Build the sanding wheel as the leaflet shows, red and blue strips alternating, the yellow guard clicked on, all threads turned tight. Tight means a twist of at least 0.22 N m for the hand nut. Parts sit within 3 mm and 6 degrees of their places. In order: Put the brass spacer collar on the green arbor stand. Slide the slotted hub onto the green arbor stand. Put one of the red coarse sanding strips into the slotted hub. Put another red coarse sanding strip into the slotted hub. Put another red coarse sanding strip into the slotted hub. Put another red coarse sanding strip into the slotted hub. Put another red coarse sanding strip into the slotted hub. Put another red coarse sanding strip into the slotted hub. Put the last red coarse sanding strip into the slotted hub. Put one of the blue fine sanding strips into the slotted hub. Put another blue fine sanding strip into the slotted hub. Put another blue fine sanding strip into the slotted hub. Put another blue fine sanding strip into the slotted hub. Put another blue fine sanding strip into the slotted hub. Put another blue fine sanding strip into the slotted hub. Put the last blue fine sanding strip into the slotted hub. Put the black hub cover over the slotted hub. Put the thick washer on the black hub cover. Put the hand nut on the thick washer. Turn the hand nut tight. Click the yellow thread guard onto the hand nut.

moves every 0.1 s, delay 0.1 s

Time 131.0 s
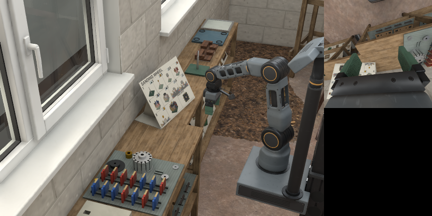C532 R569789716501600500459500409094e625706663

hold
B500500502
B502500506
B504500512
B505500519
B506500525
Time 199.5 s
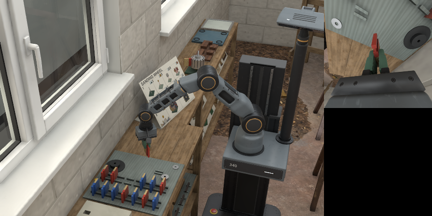C532 R488825689500600500408500462009e557727687

R539485548500470499500
R539485548500471499500
R536486544501474499500
R531488538501477500500
R523492529501482500500
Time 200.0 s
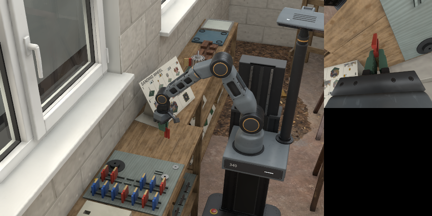C532 R509817714500600500440501420009e574716696

R515494519501488499500
R507497510
hold
hold
hold
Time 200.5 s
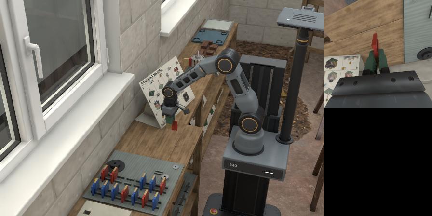C532 R516814723501600501456501410009e579713699

hold
B497500500
B489500500
B481500500
B472500500
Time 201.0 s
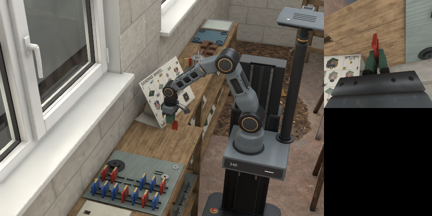C532 R517814726501600501456502410009e579713700

B465500500
B458500500
B452500500
B445500500
B441500500
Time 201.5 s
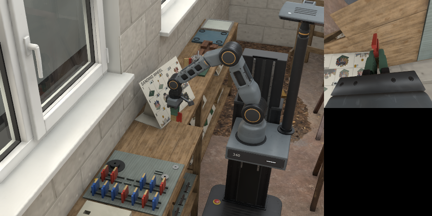C532 R524814746501600501456502410009e586713719

B437500501
B432500501
B430500500
B429500500
B428500500
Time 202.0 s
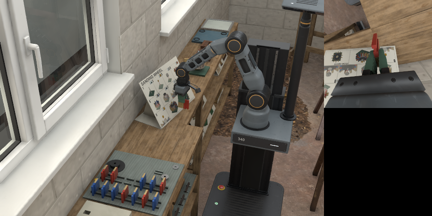C532 R535814780501600501456501410009e597713752

B427500501
B430500500
B433500500
B436500500
B438500500
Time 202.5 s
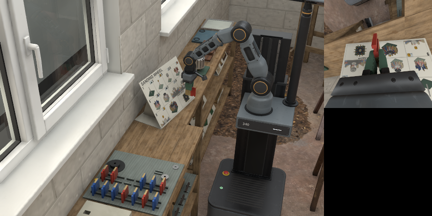C532 R547814816501600501456501410009e609713788

B443500500
B449500501
B455500501
B462500500
B469500500
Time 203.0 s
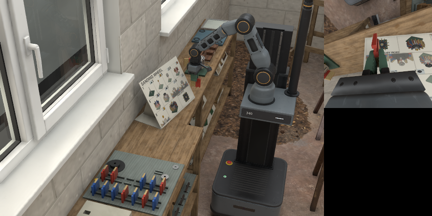C532 R556814842501600501457501410009e618713816

B477500500
B485500500
B493500500
hold
hold
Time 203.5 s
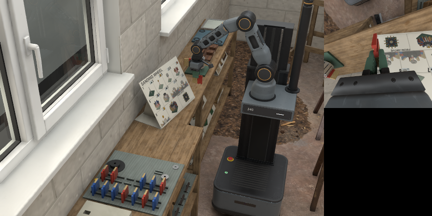C532 R559814851501600501456501410009e622713826

hold
hold
R500500510500495500500
R500499522500489500500
R501499538500483500500
